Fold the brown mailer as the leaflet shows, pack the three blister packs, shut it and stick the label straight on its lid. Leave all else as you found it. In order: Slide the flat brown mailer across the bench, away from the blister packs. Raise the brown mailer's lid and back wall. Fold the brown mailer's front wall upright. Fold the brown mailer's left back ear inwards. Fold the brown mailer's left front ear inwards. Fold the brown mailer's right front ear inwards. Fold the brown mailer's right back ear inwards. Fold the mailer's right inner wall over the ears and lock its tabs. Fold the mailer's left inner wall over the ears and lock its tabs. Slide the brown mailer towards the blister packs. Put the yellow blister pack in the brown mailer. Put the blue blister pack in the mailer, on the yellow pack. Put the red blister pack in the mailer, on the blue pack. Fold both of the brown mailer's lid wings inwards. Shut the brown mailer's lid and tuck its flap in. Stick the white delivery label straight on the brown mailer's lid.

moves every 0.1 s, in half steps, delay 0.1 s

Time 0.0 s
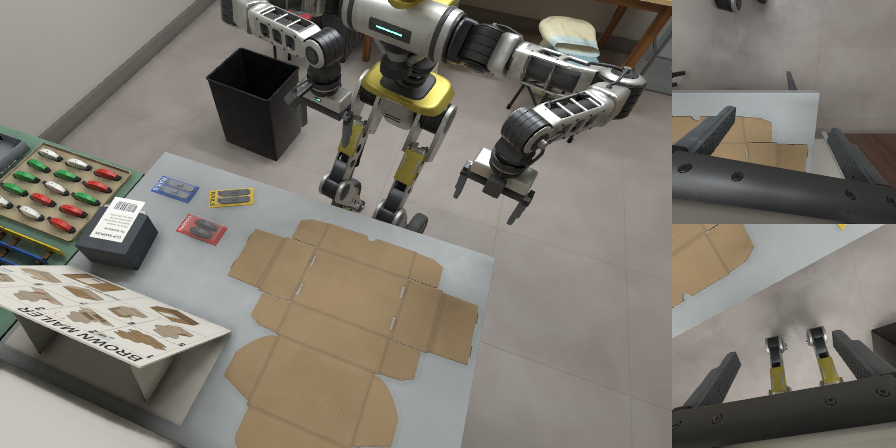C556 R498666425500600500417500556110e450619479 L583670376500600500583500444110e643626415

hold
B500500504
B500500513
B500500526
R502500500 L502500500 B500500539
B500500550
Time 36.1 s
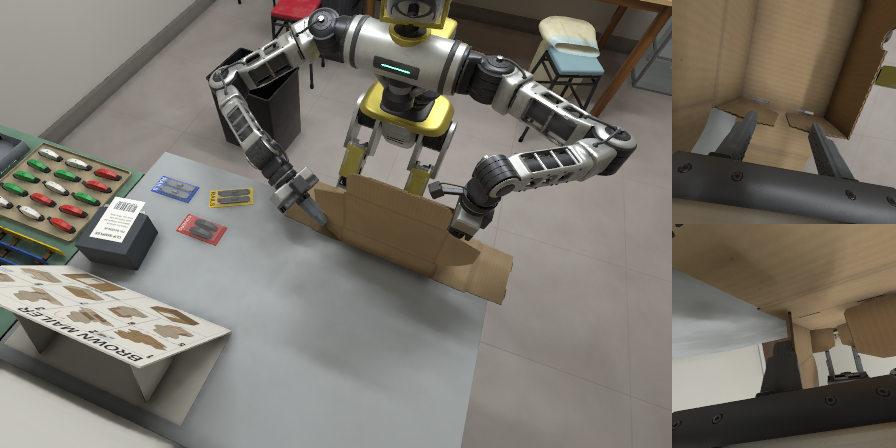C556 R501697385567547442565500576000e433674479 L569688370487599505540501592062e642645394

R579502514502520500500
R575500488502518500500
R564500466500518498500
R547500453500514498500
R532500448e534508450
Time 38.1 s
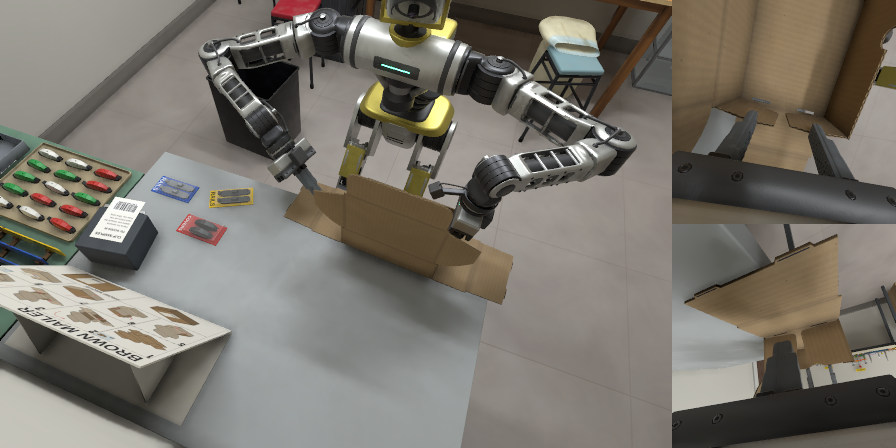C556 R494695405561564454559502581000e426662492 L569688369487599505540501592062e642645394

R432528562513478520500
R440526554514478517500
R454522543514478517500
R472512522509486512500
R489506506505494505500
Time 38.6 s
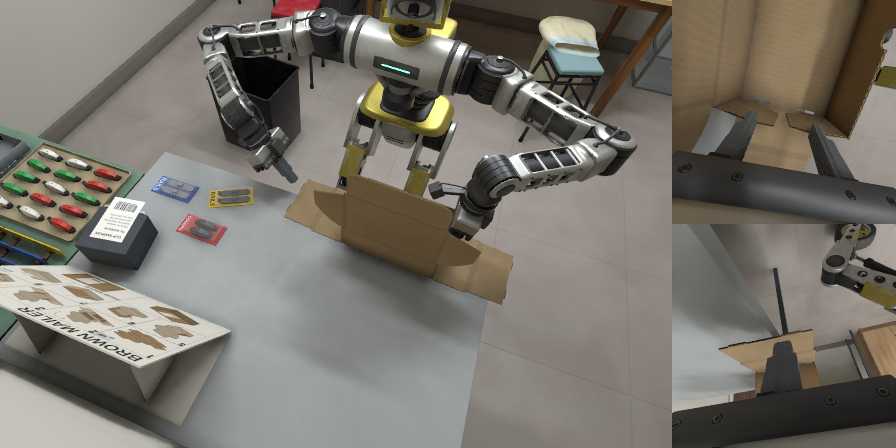C556 R478701420557578474541501591000e424658502 L569688370487599505540501592062e642645394

hold
hold
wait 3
R501502496
hold
hold
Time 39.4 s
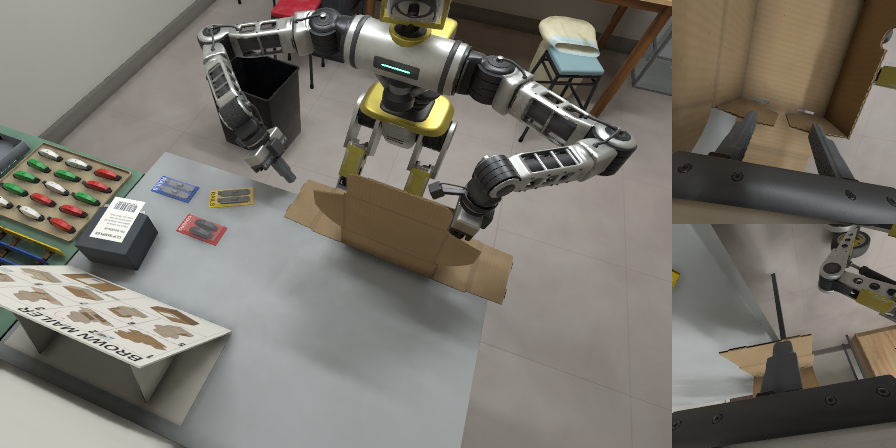C556 R478701420557579476540500592000e424658502 L569688370487599505540501592062e642645394

R509530496500502500500
R517556492500506500500
R517548492
R515528493
R514510491
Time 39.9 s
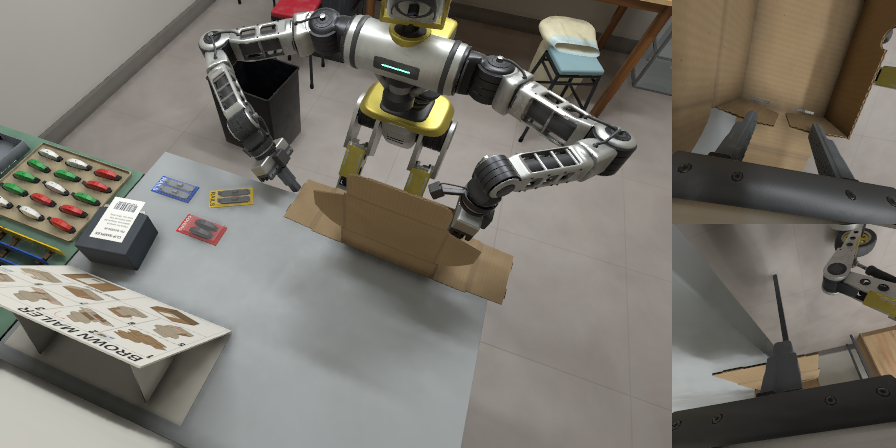C556 R481710419556579474542500591000e425661500 L569688370487599505540501592062e642645394

R516496490498498500500
R518478490495492503500
R520466489489484505500
R522462489479470509500
R520462489470458513500
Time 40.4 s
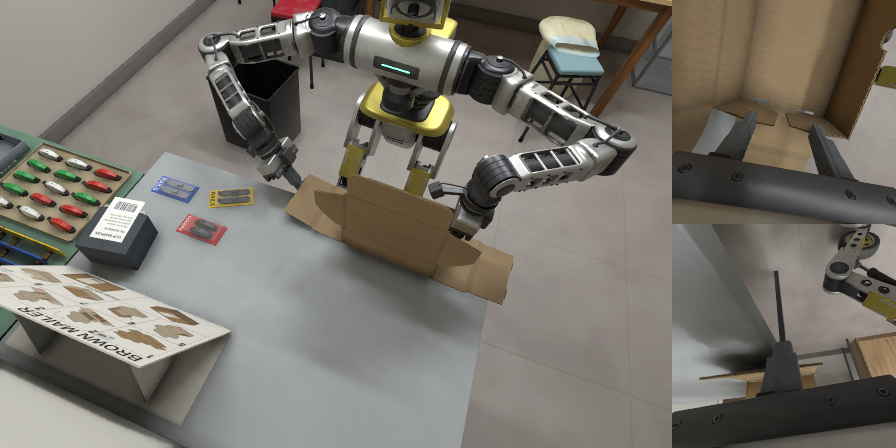C556 R485706417556579474534507594000e425661497 L569688370487599505540501592062e642645394

R520448489463448516500
R524434489459442517500
R533428485457438520500
R541430481457438520515e506476454
R550438477459440517500
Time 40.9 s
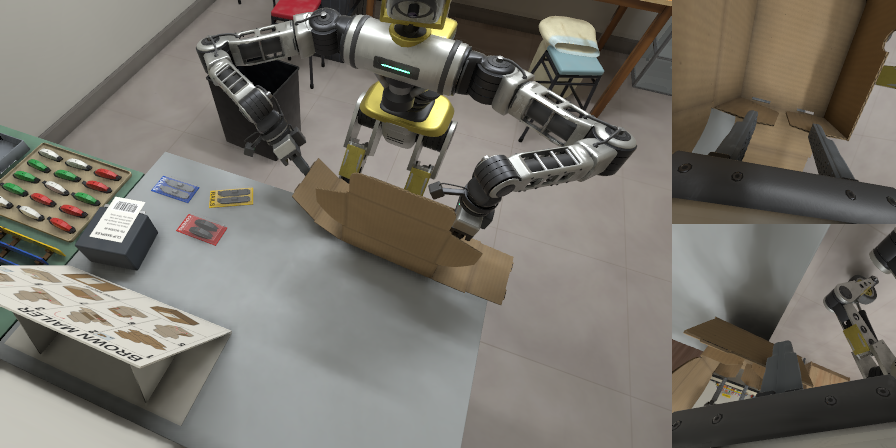C556 R492689413556579474479544588000e426658490 L569688369487599505540501592062e642645394

R558446473459444517530
R561462472461446517500
R563476472465450516520
R560492473472460512500
R554504474480470511520
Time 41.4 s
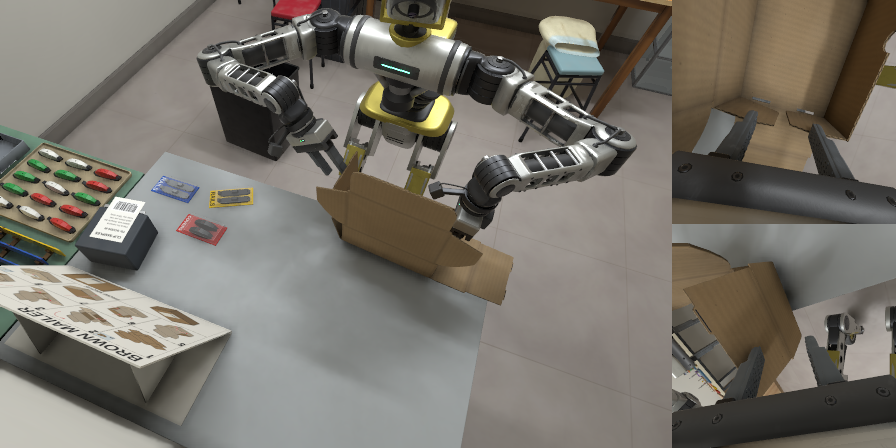C556 R508678406556579474435561545050e430654473 L569688369487599505540501592062e642645394

R546518478492484512500
R540524477501496514504
R536526468498500521500
R531526456491502526500
R523528454486504530500
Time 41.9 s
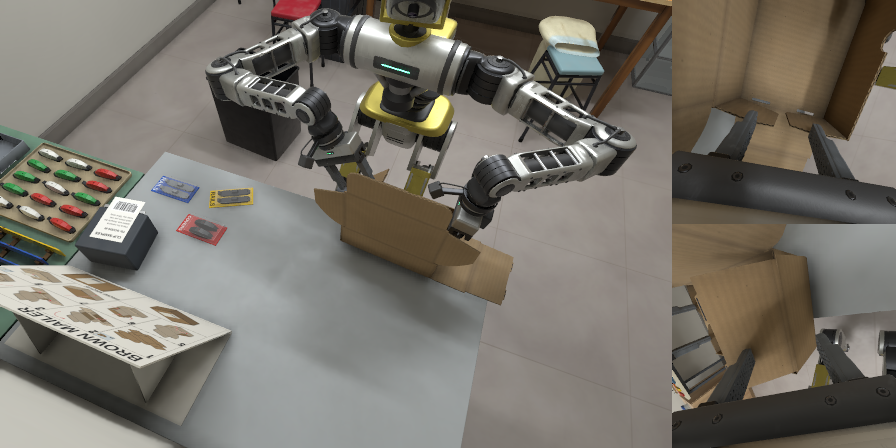C556 R520683399546585474421552533074e439653459 L569688370487599505540501592062e642645394

R513528456486504530497
R506530460488506531500
R501534465489506533496
R495532468491506533500
R492530473492508530492
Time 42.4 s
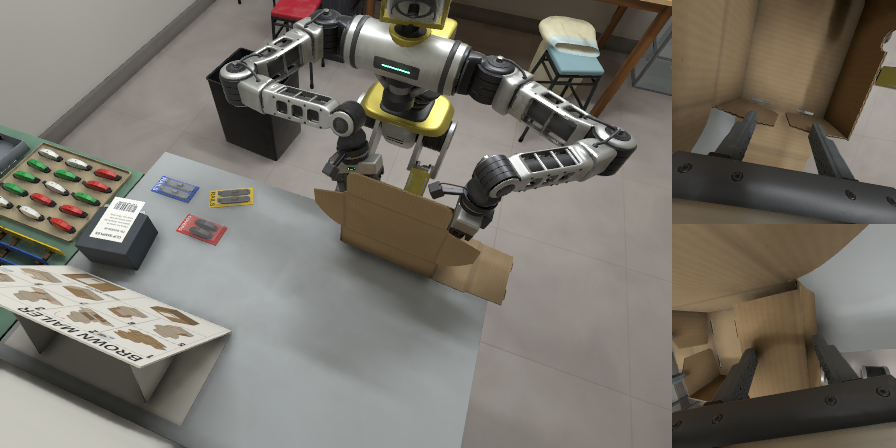C556 R522690388518591463410530532067e450648447 L569688370487599505540501592062e642645394

R489532478494510530500
R488536482496510529491
R485534489500512529500
R488534492504512528490
R484530500508512527500
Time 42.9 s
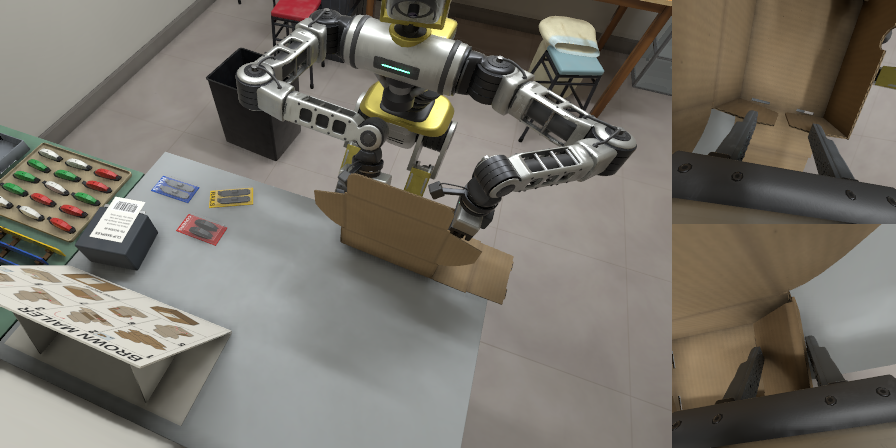C556 R518698384487591460409505540042e460644440 L569688370487599505540501592062e642645394

R484530503509510523460
R479522507507506513500
R477522509
R479524507
R488522503
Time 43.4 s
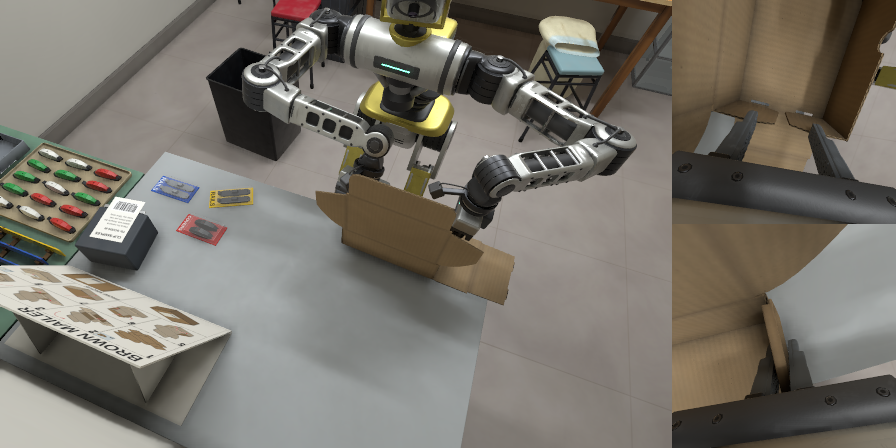C556 R514701385477590463410495544011e463643438 L569688370487599505540501592062e642645394

R490522502504502499500
R494520501500498492500
R492520502503500495500
R492520502504500499500
hold
hold
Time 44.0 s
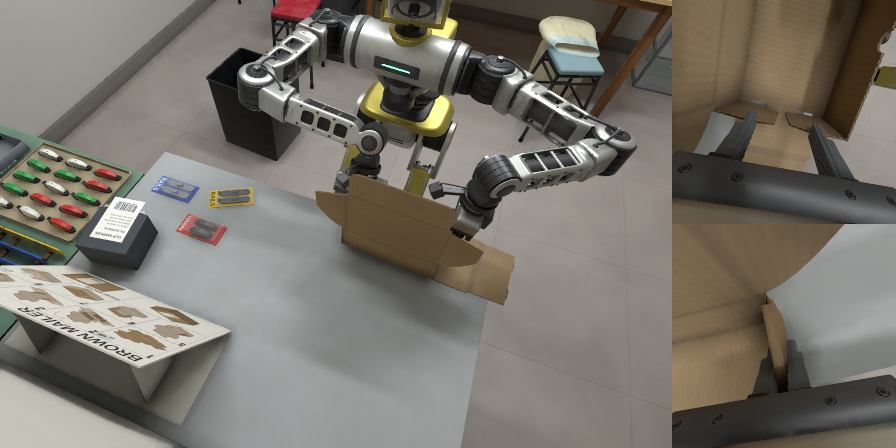C556 R515701385482590460409500542009e460644439 L569688370487599505540500592062e642645394

R496528501504500499509
R500536498
R502544498
R502534498
R500536498
R500540498
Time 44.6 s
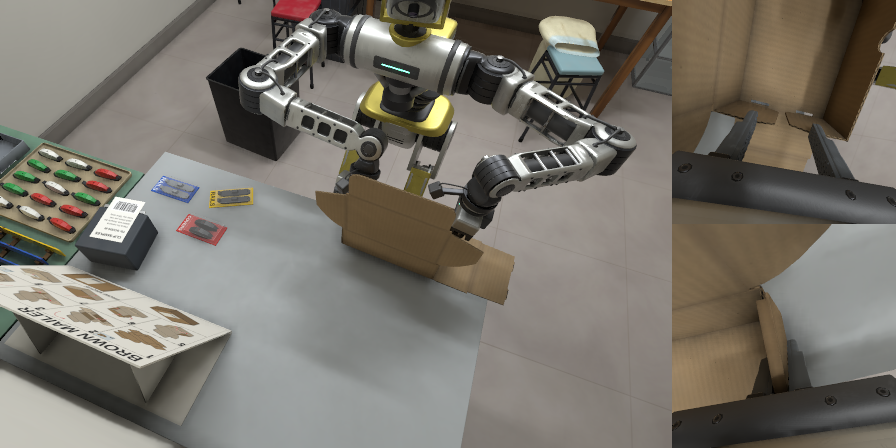C556 R515705385482591462409500542010e461646439 L569688370487599505540501592062e642645394

R500544498
R499548496
hold
R499542496 L502522500
R499526496 L508504498506502507500
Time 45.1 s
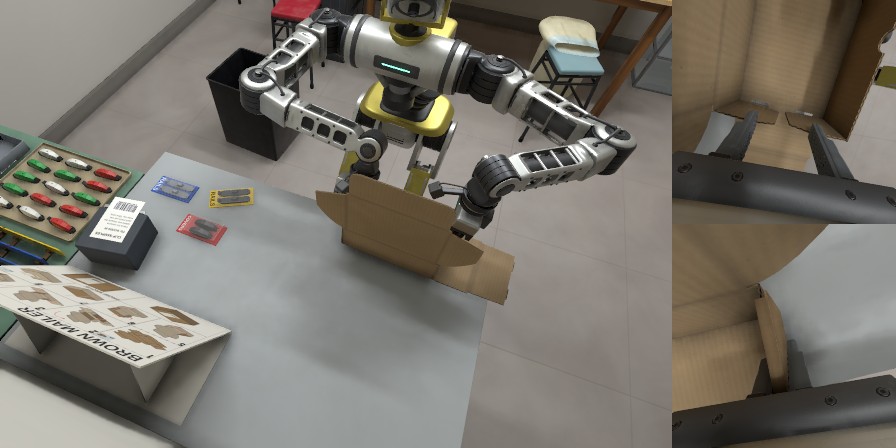C556 R515705386483592463409500542010e461647439 L569688370487599505540501592061e642645394

R499508496 L517484492507502515500
R499504494 L533468483508500519500
R499504494 L552462474508500519500
L570480466508500517500
L582500462508500517500
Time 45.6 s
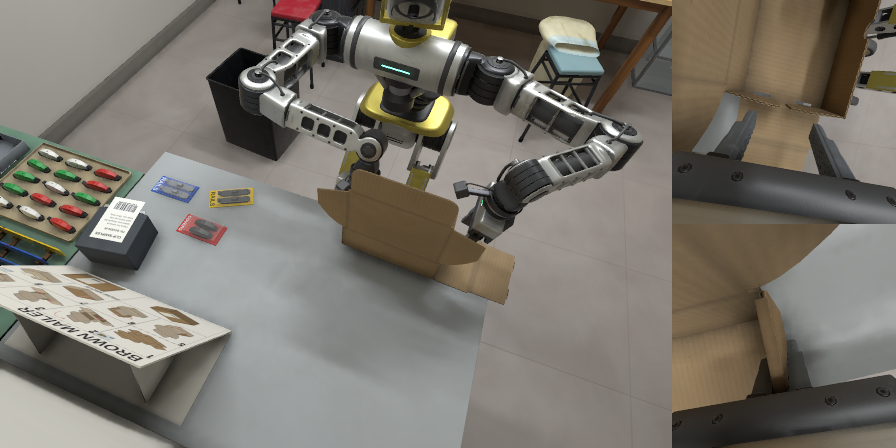C556 R515705385483591463409500542010e461646439 L576683366475596512541500591063e648645399

L586514461508502517500
L586522461508502517500
L582532462508500517500
L576542465506500519500
L561554472506502519500
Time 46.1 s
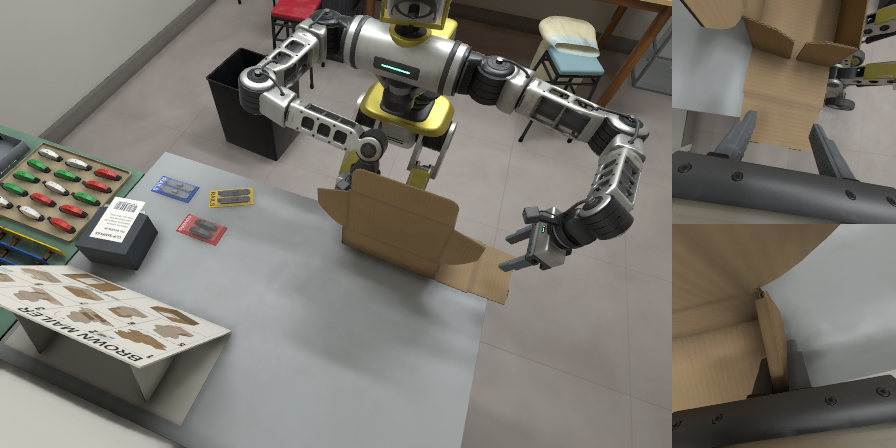C556 R515705385483591463409500542010e461646439 L599686355460589519541499591063e656648407

L549560479508502517500
L535558484507500515500
L526548488505500515500e493506487
L513526493504500509500
L503508495
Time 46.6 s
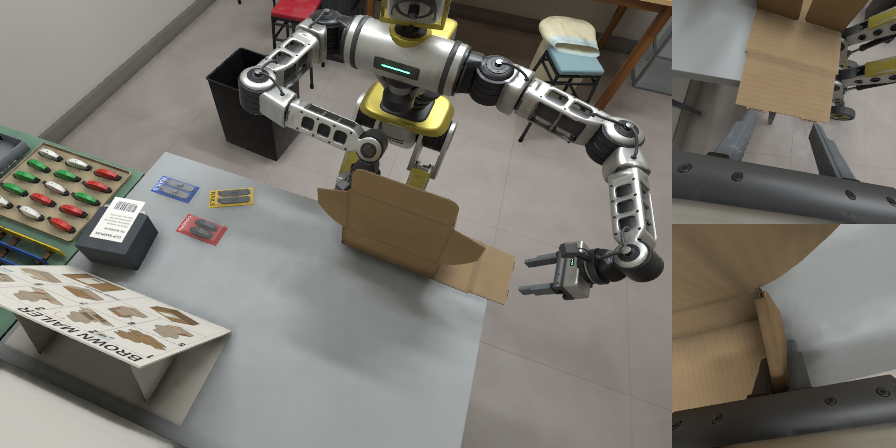C556 R515705385483591463409500542009e461646439 L612700350445580526542500591063e655651406

L500502498500500500500
hold
R500506498498502500490 L498506500500500500460
L491530506500498500460
L484552512500494500460
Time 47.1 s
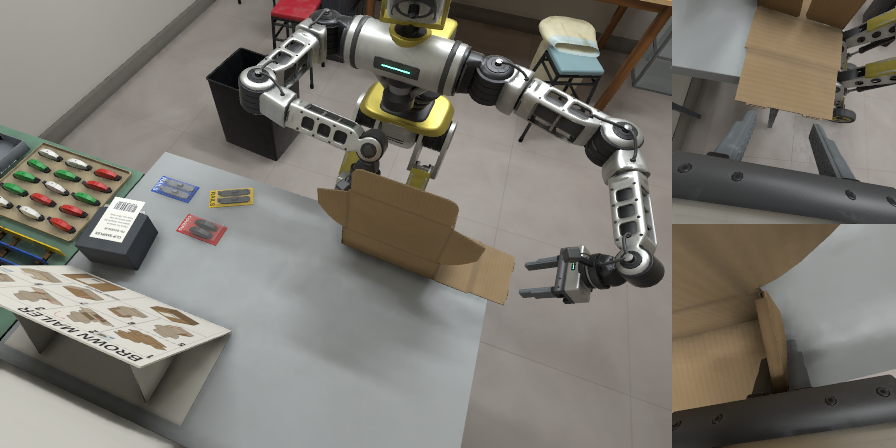C556 R515705385482591463409500542009e461646439 L612702349444579526542500591049e654651406

L484548512500496500466
L485528507
L483510506
L481496506
L483480506494508501500
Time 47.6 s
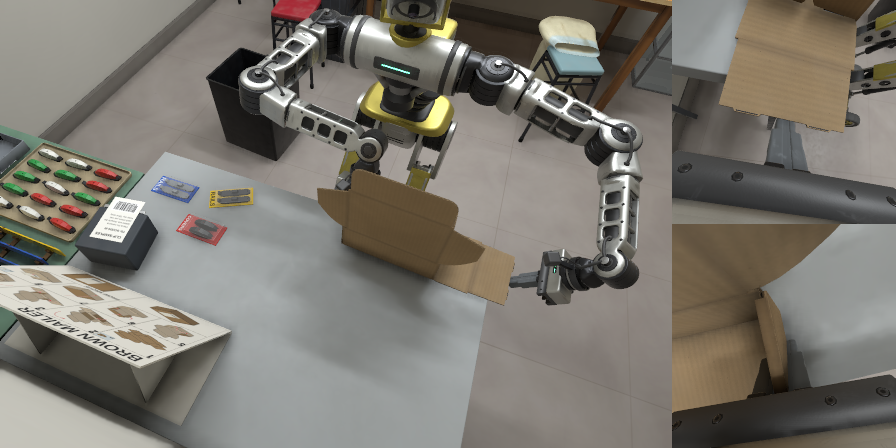C556 R515705385482591463409499542009e461646439 L607711352444579525540500592000e655652407

L479466507489518505500
R502506498 L479462507479530509500
L477462509470542515500
L477448509463554516500
L473434510459560517500
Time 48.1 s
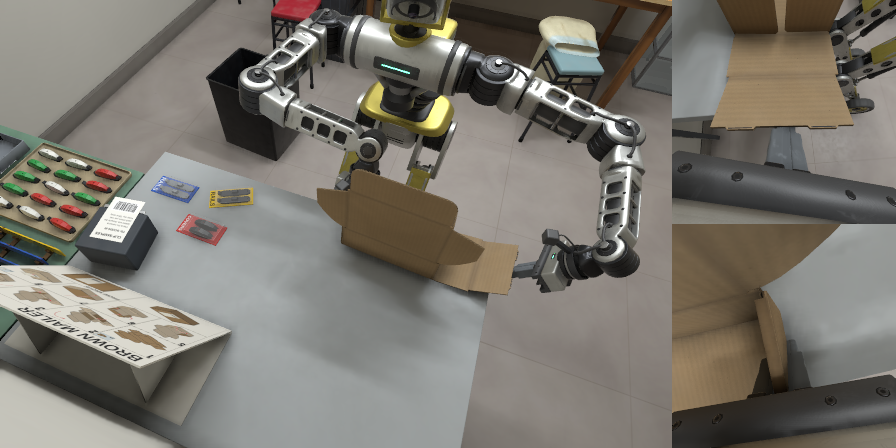C556 R515705385482591463409499542009e461646439 L603701354444579525562520576000e657651408

L466428514457562518500
L459430517457560520515
R500508498498502500500 L451436519457560520500
L443446521459558517518
L440460523463554516500
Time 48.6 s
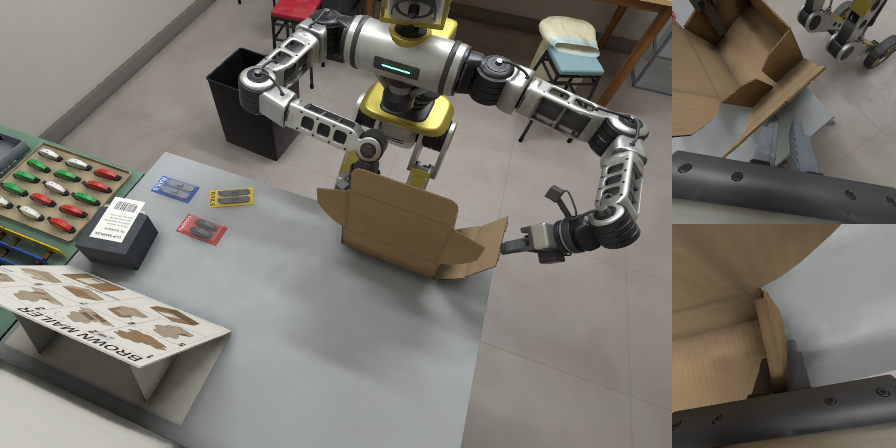C556 R515705385483591463409500542009e461646439 L592682359444579525583554516028e657649408

L438474524465550516520
L440492523472540512500e494496489
L444506523479530509520e494496489
L453518520485518499500e489500486
L458524515489506488504e486502483
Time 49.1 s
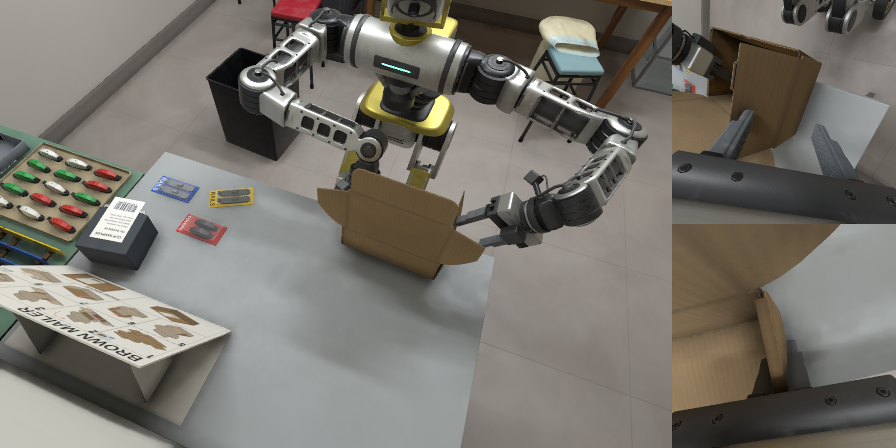C556 R515705385482591463409500542009e461646439 L576679366445580524573561469070e654648405

L457526509485498487500e486500485
L456526504475498489500e489500488
L459528499471498490500e492500490
L466528495469496488497e492498492
L476528491468494486500
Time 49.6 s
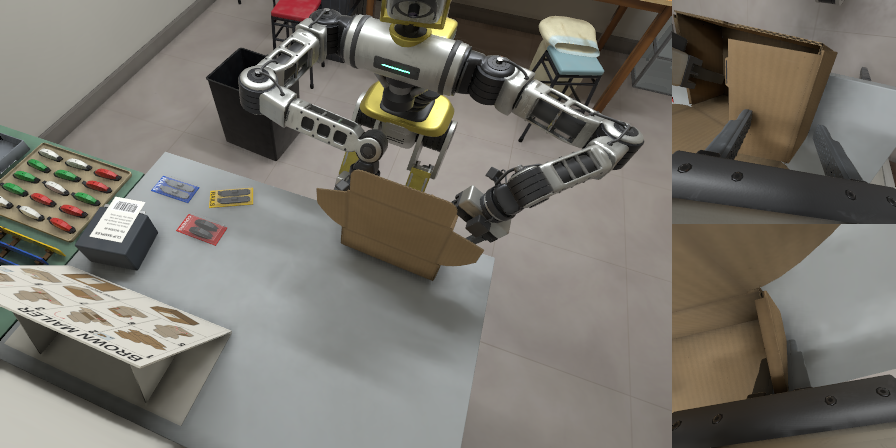C556 R514705385482591463410500543009e461646439 L564686368454589506579544458074e651648402

L481530490470494486494
L487532488470494486500
L491532488472492486492
L497532486474490483500
L497534488478490482491
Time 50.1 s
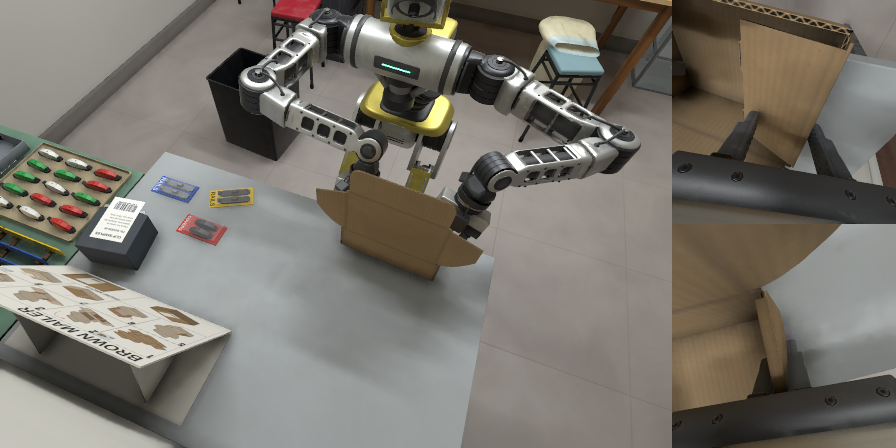C556 R514705385482592464410499543009e461646439 L561693365467592477587520454059e648648399

L504534489481490480500
L505536493485490479490
L512534491487488478500
L515532493491488479490
L522526489497492486490
